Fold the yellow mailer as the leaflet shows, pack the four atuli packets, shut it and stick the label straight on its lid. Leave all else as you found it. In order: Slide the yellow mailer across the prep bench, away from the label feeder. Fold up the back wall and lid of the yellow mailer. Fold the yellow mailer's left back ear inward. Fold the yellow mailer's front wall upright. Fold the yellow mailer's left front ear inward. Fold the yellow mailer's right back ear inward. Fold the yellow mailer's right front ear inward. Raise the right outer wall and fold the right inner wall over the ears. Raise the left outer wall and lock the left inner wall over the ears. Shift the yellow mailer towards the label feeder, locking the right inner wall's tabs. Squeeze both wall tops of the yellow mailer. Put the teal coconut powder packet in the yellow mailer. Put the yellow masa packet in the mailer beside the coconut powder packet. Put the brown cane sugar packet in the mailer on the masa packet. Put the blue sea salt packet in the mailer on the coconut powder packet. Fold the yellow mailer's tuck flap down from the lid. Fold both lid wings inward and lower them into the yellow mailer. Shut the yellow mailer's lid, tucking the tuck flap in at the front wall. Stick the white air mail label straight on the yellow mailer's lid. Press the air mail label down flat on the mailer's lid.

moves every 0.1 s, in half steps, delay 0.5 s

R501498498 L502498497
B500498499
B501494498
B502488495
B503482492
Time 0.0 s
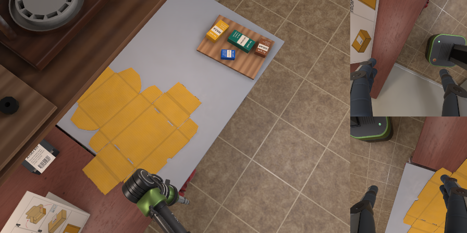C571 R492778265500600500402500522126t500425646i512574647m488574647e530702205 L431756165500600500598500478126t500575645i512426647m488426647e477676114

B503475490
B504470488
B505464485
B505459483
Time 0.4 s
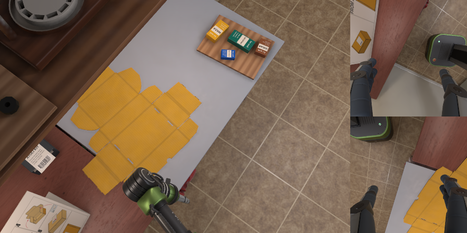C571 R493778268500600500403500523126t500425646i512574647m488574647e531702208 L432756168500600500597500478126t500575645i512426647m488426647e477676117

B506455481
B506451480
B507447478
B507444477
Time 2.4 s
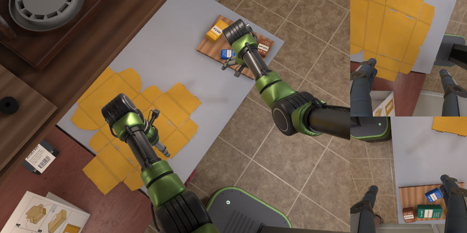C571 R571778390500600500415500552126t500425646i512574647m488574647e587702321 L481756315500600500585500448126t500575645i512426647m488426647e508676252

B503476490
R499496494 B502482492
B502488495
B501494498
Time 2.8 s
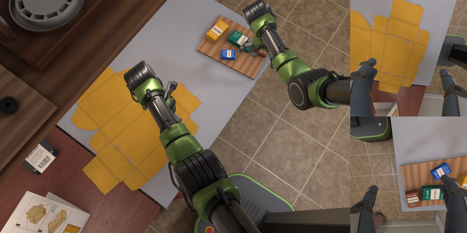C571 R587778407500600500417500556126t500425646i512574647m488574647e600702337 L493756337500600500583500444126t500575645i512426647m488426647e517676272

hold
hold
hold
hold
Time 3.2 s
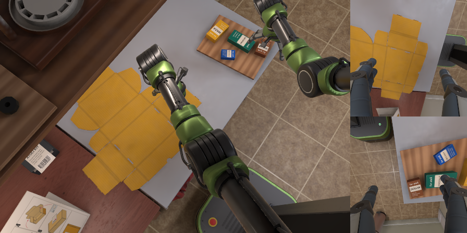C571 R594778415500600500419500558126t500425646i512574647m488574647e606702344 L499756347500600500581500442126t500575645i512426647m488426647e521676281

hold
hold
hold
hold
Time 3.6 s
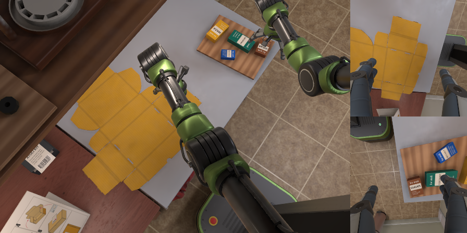C571 R594778415500600500419500558126t500425646i512574647m488574647e606702345 L499756346500600500581500442126t500575645i512426647m488426647e522676282

hold
R462490526525518502500 L463500514527522503500
R424480556548536502500 L425502533551544506500
R391468575567554507500 L394498540568564512500
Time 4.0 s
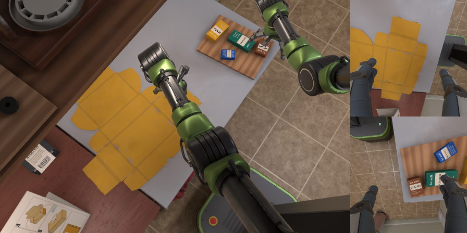C571 R595778415500600500419500558126t500425646i512574647m488574647e606702345 L499756347500600500581500442126t500575645i512426647m488426647e522676282

R376458573572564513500 L383490535572574517500
R370446560571572519500 L385482522566582523500
R365438545567580526500 L390476506560588529500
R363432522560588536500 L397472487550592534500
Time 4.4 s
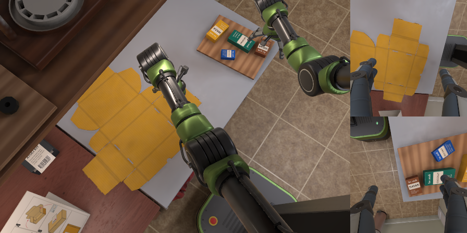C571 R590777419500599510423493564126t500425646i512574647m488574647e605702344 L495756350500599511575507435126t500575645i512426647m488426647e520677280

R361430502551592542500 L402474468541594540500
R361432476540596549500 L405474452530596545500
R364436454530598554500 L407478434520596546500
R369446431517596556500 L409480419509596549500
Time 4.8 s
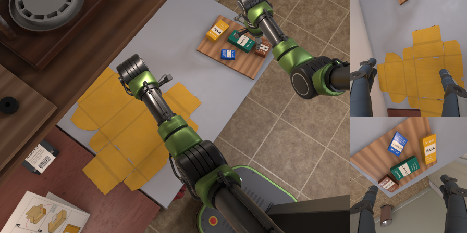C571 R569770431504588548454460579126t500425646i512574647m488574647e599702342 L476754356503588547539542418126t500575645i512426647m488426647e515682273

R375454414505592555500 L411486406501594550500
R381462401494586555500 L414488396492590550500
R388466393486580552500 L418492391483582549500
R394470388480572551500 L419492389478576545500
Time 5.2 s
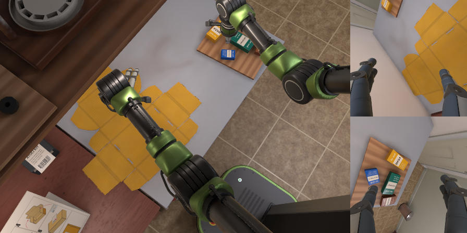C571 R546759430515575564510434575126t500425646i512574647m488574647e593702339 L460750350513579560483562423126t500575645i512426647m488426647e512686265

R399474384473566547500 L423492390475568543500
R402474381469560542500 L433492403475556536500
R409474386466554538500 L448492422477544528500
R435480416476536527500 L468494449485526519500
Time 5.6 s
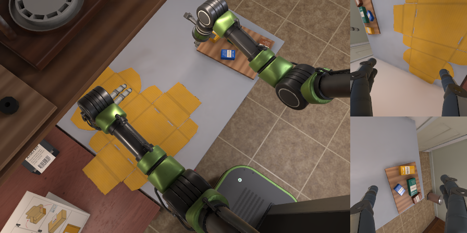C571 R526752416521581555563445556126t500425646i512574647m488574647e588702335 L445748334520584550432549445126t500575645i512426647m488426647e510689257

R466490453
R490496482 L498498489497504505500
hold
L503498499
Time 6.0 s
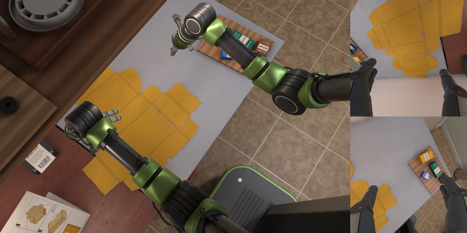C571 R509748397516592535589471534126t500425646i512574647m488574647e585702331 L433747318515594531409525467126t500575645i512426647m488426647e509692252

hold
L501498498
hold
R504498498 L502496497
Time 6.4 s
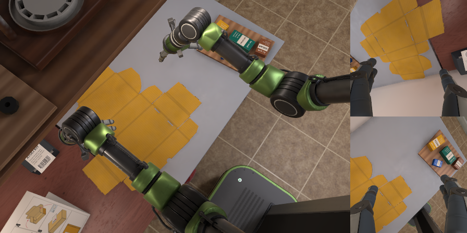C571 R505747390513595528594479528126t500425646i512574647m488574647e584702330 L431747315512595527406520472126t500575645i512426647m488426647e509693251

hold
hold
R504498498
hold
hold
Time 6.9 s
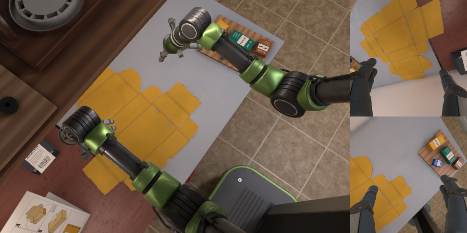C571 R505747391513595528594479529126t500425646i512574647m488574647e584702330 L431747315512595527406520472126t500575645i512426647m488426647e509693251

hold
R503500499 L504502498
R503510499e496510502 L504510498e496508502
R503524499e496524502 L503524499e496522502
R501540498e496540502 L501540498e495538504
R501554498e496548502 L501554498e495546504
R501564498e496552502 L501564498e496550502
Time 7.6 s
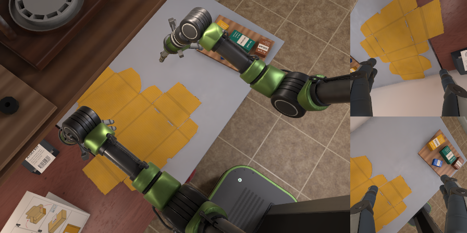C571 R505747390513595528594479529126t500425646i512574647m488574647e585702330 L431747314512595527406520472126t500575645i512426647m488426647e509693251

R501562498e496552502 L501562498e496550502
R501556498e496552502 L501556498e496550502
R501552498e496552502 L501552498e496550502
R501552498e496552502 L503552499e496550502
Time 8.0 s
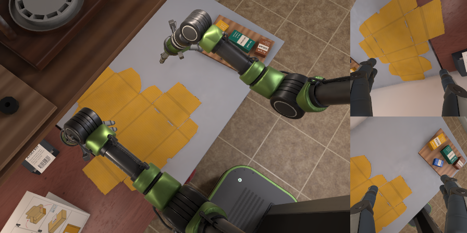C571 R505752390513595528594479529126t500425646i512574647m488574647e585707330 L431752314512595527406520472126t500575645i512426647m488426647e509698251

R503550499e496552502 L503550499e496550502
R503550499e496552502 L503550499e496550502
R503548499e496552502 L501550498e496550502
R501552498e496552502 L501552498e496550502
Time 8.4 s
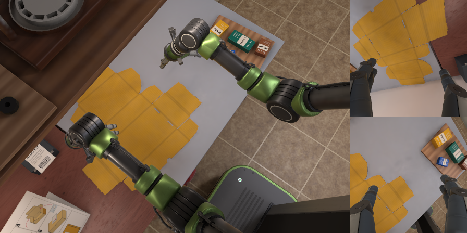C571 R505762390513595528594479529126t500425646i512574647m488574647e585716330 L431762314512595527406520472126t500575645i512426647m488426647e509707251

R501552498e496552502 L501552498e496550502
R501552498e496552502 L501550498e496550502
R501552498e496552502 L501550498e496550502
R501548498e496552502 L503548499e496550502
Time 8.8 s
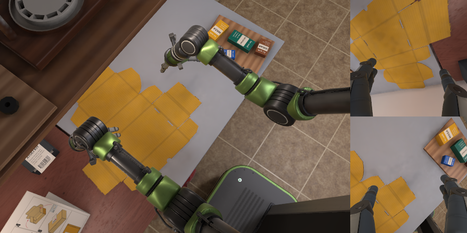C571 R505770390513595528594479529126t500425646i512574647m488574647e585725330 L431771314512595527406520472126t500575645i512426647m488426647e509716251

R501538498e495552504 L503538499e496550502
R501524498e495536504 L503524499e496536502
hold
R503502499500502500500
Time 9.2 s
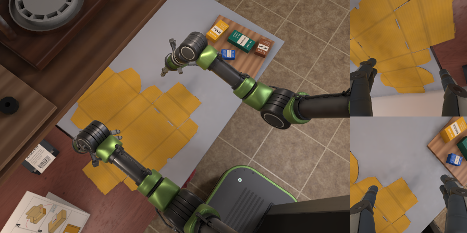C571 R505779390513595528594479529126t500425646i512574647m488574647e585734330 L431779314512595527406520472126t500575645i512426647m488426647e509724251

L502500497
hold
hold
hold
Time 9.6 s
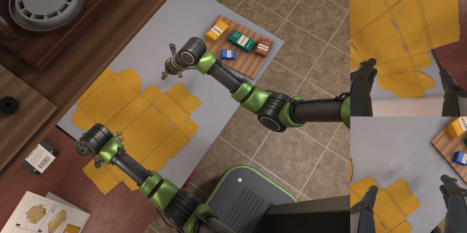C571 R505785390512595528594479529126t500425646i512574647m488574647e585741330 L431786315512595527406520472126t500575645i512426647m488426647e509731251

R503544492 L503544495
R505586484 L504586493500502500500
R506608480499500502500 L507608493
R505600482 L507600493
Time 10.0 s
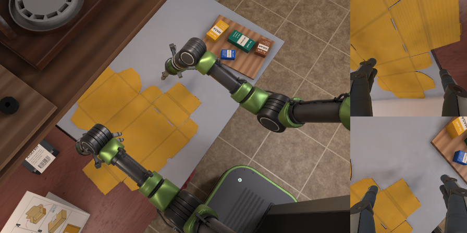C571 R505786390513595528594479528126t500425646i512574647m488574647e585741330 L431786314512595527406520472126t500575645i512426647m488426647e509731251

R503576488 L506576494
R504554490 L505552496
R503530495 L504528498
R502514497
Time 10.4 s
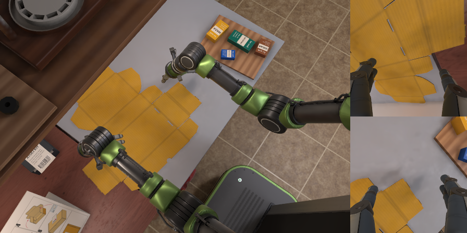C571 R506798388513595527594479528126t500425646i512574647m488574647e586742329 L432798314513595527406520473126t500575645i512426647m488426647e509732251

L504510498501500498500
hold
hold
R502508497500500496500
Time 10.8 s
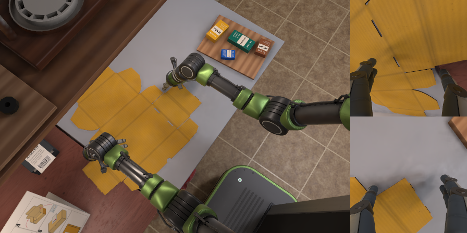C571 R506806387512596527594481528126t500425646i512574647m488574647e587742328 L432806313512595527406520473126t500575645i512426647m488426647e509731251

Lt500499501
hold
R503506495 L508506498
R504504486 L518504497t500499500
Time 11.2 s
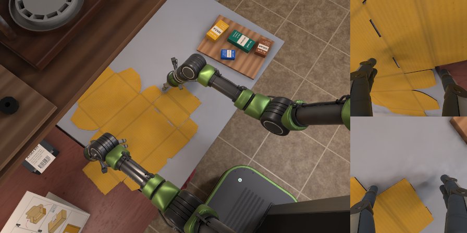C571 R506806387510596527594482528126t500425646i512574647m488574647e587742328 L432806313511596527406519473126t500576645i512426647m488426647e509731251

R510502480 L531502496t500498500
R518502476 L542500489
R532500475 L557500481t500495502
R546500477 L567500473
R558500475 L578500467t500495502
R568502475t500502501 L588502461
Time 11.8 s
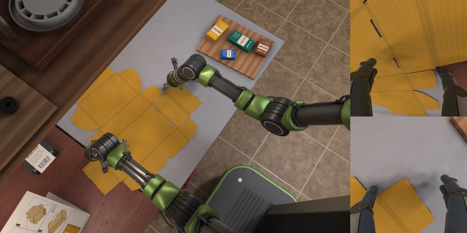C571 R506806386510596527595482527126t500425645i512574647m488574647e588743327 L434807313511596527406519473126t500578644i512426647m488426647e511732250

R574502473 L599502456
R580502470t500502501 L605502453t500496502
R583502470t500502501 L609502451
R586502469 L612502450
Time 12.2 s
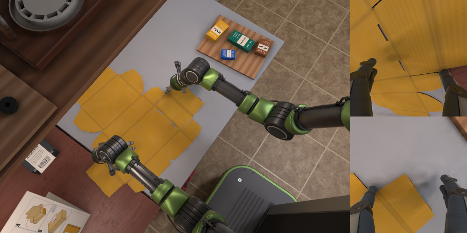C571 R511806383511596527594481527126t500424645i512574647m488574647e593745323 L443806310511596527406519473126t500576645i512426647m488426647e519739245

R583502470t500502501 L609502451
R579502472 L605502453
R574502473t500502501 L596502457
R565502475t500502501 L587502460t500495502
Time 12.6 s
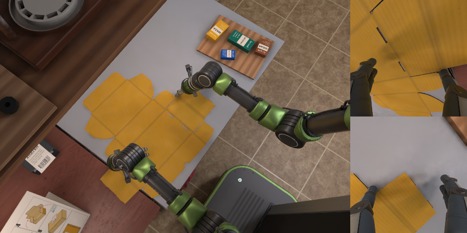C571 R525806378511596527594481527126t500424645i512574647m488574647e604748317 L460806302511595528406519473126t500576645i512426647m488426647e533746235

R555502480 L571502467
R541502483 L555502476
R528502489 L538502484
hold
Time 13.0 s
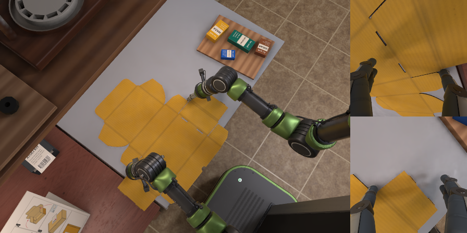C571 R536806374511596527594481527126t500425646i512574647m488574647e614750309 L475806295511595528406519473126t500575645i512426647m488426647e546750224

hold
Rt500503500
hold
hold
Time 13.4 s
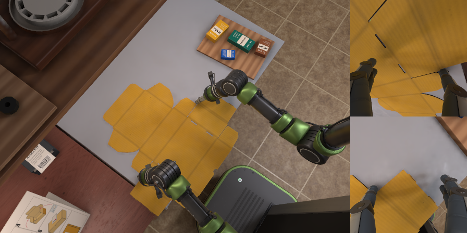C571 R543806371511596527594481527126t500425646i512574647m488574647e619750305 L484806291511596527406519473126t500575646i512426647m488426647e553750217

R503494502 L499494497
R504482505t500502501 L493484496t500498501i500504500m500504500
R501460498501496498500 L484466495t500501500i500512500m500512500
R500444481502492501500t500499501 L476450497502498497500t500502499i500512500m500512500
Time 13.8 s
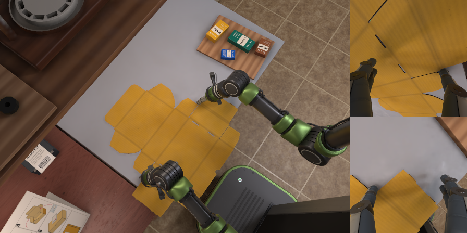C571 R543806371511596527594481527126t500425645i512574647m488574647e620750305 L485806291511595527406519473126t500575646i512426647m488426647e553750217

R502454440500480504500t500498500 L463446503507490488500t500502499i500511500m500511500
R507476400499470509500 L450452508514480478500i500511500m500511500
R509496371498462511500 L434468518522468465500i500511500m500511500
R510504357500458512500 L423480525529458454500i500511500m500511500
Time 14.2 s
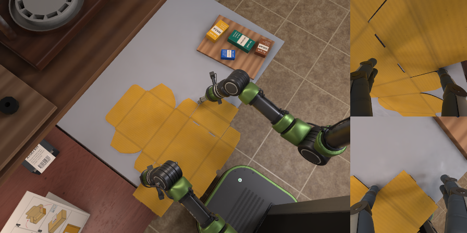C571 R544804372512595527594480528126t500427646i512574647m488574647e619750305 L484804290513595527406520473125t500573646i512431647m488431647e553750217

R508508353499456513500 L416490527531452447500i500511500m500511500
R508510353499454513500 L415492529534450443500i500505500m500505500
R508510353499454513500 L414494531535448441500t500491502i500503500m500503500
R509510354499454513500 L417494530536448443500t500497500i500502500m500502500
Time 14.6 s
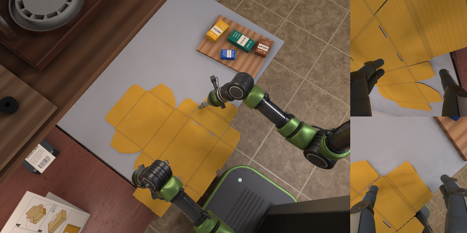C571 R544799359504596528590484541126t500425646i512574647m488574647e627750299 L477797292519592535411532466113t500575646i512445647m488445647e547750222

R510508353499456513500 L417494530535448444500t500490500i500504500m500504500
R508510356497456512500 L419494531535448444500t500491499i500504500m500504500
R509516371497460512500 L419494531535448444500t500490499i500504500m500504500
R506522393496466510500 L425496528531450447500t500490499
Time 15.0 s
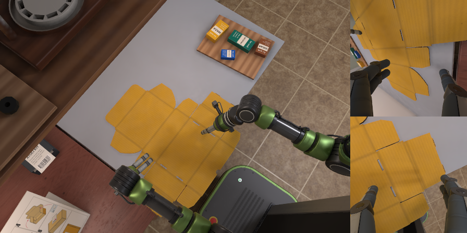C571 R545800335491596528578489562126t500425646i512574647m488574647e642747295 L463795297533574558438563454103t500574646i512454647m488454647e530746230

R505522432 L441496522524462458500t500490500
R504518464498490503500 L464498513514476474500t500489500
L484498506507488488500t500488500
Lt500489500
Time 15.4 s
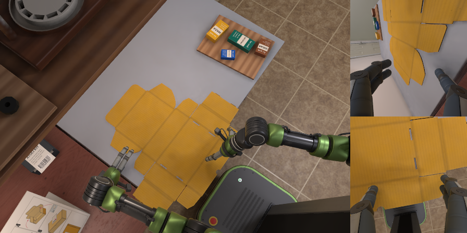C571 R545802312478595524561494579126t500425646i512574647m488574647e654743301 L450794303533549581476587457087t500562646i512457647m488457647e514740233

Lt500492500i500508499m500508499
Lt500498500i500501500m500501500
R500500500 Lt500495500i500504500m500504500
L500498500500500500500t500499500i500497500m500497500
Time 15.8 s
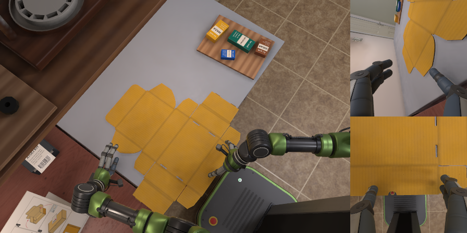C571 R546805303473594521553497585126t500425646i512574647m488574647e656742305 L441793307526534590501594465074t500550646i512458647m488458647e505735234

Li500497500m500497500
hold
L503498499
Lt500501500
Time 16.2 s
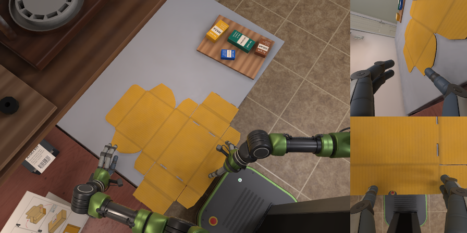C571 R546805303473594520553497585126t500425646i512574647m488574647e656742305 L441793307525533591501594465064t500543646i512462647m488462647e505735234

R503502499 L503500499
R502510501 L503508502
R502522504 L504516505
R502526504 L504522505
R501528503 L503526507
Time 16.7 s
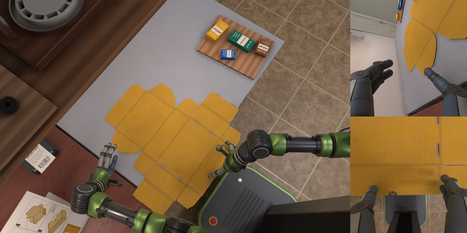C571 R546805303473594520553497585126t500425646i512574647m488574647e656742305 L441793307525533591502594465065t500541646i512459647m488459647e505735234

R502526501 L503526507
R503524499 L505526508
R503518499 L504518505
hold
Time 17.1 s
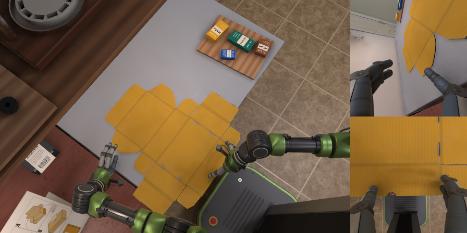C571 R546808304473594521553497585126t500425646i512574647m488574647e656743305 L441795307525533591502594465066t500542646i512459647m488459647e504734234

hold
hold
hold
hold
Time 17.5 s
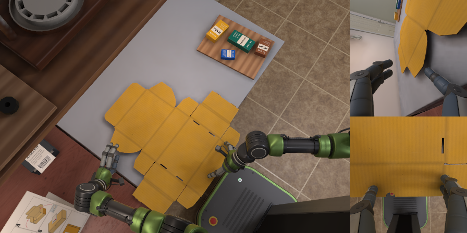C571 R546812304473594520553497585126t500425646i512574647m488574647e655743305 L442800309525533591502594465066t500542646i512459647m488459647e502732236

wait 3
L512498522
L520500546
L529500563
L529500566
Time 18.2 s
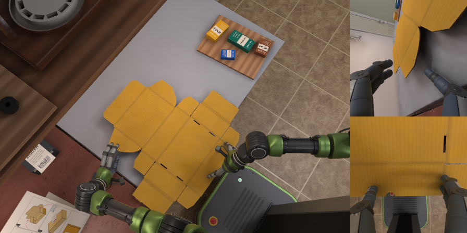C571 R546812304473594520553497585126t500425646i512574647m488574647e655743305 L442800309525533591502594465066t500542646i512459647m488459647e502732236

R500496500 L527498562
R501492498 L525498554
R501484498 L519498538
R501478498 L513500525
R500468500t500501500
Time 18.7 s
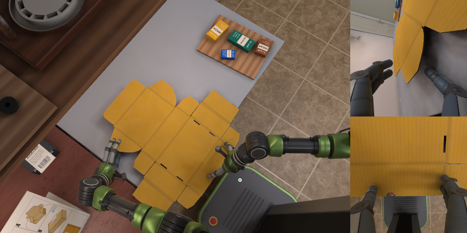C571 R546812304473594520553497585126t500425646i512574647m488574647e655743305 L445800316526533591502594465066t500542646i512459647m488459647e503732239

R495462504502500504500
R481462514513496517500
R461466528522492536500t500499500
R442472544535488553500
